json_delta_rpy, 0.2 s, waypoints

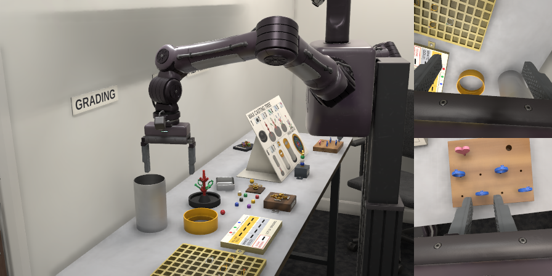R -25 -719 70, 49 -13 -86, -26 -96 0, 28. L 484 395 273, -1 0 -100, 100 0 -1, 110. Base. Camera 134 1566 696, 20 -94 -27, -98 -20 -2

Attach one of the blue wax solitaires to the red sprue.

{"right": {"position": {"x": 3.7, "y": 0.7, "z": -6.6}, "rotation": {"roll": 0.0, "pitch": 0.1, "yaw": 0.0}}, "left": {"position": {"x": 0.3, "y": 0.0, "z": -0.2}}, "base": {"forward": 0.0, "left": 0.1, "turn_left": 0.0}}
